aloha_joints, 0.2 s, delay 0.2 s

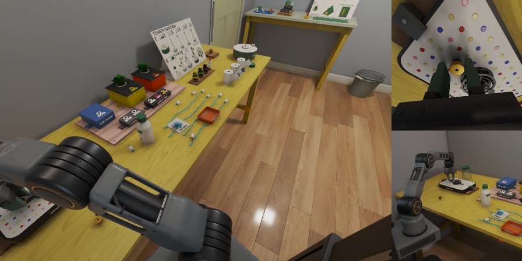R joints -31 43 65 0 72 142, 553 292 67, 1 0 -100, 94 -35 1, 28. Torso joints 288. Base. Camera -4 106 588, 49 -53 -69, -73 -68 0
[-0.537, 0.751, 1.130, -0.008, 1.251, 2.472, 0.29, 0.288, 0.000, 0.000, 0.000]

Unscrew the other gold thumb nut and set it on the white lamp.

[-0.538, 0.752, 1.130, -0.008, 1.250, 2.420, 0.13, 0.288, 0.000, 0.000, 0.000]
